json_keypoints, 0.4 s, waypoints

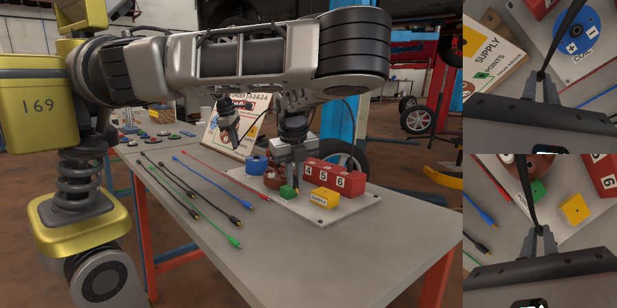R 422 -267 92, 22 6 -97, 82 -55 15, 14. L 550 99 104, 27 -6 -96, -85 -48 -21, 14. Base. Camera -126 -638 355, 64 72 -28, 75 -67 -1
{"right": {"points": [395.8, -274.2, 208.9, 408.6, -257.4, 89.6, 436.3, -275.9, 94.7]}, "left": {"points": [517.6, 106.6, 219.1, 535.9, 90.7, 100.4, 564.6, 107.0, 107.4]}, "base": [0.0, 0.0, 0.000]}

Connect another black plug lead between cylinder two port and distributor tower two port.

{"right": {"points": [439.7, -258.9, 216.1, 484.9, -208.1, 116.7, 499.1, -222.2, 118.0]}, "left": {"points": [566.1, 20.5, 228.7, 614.9, -28.1, 130.0, 629.0, -14.0, 132.0]}}
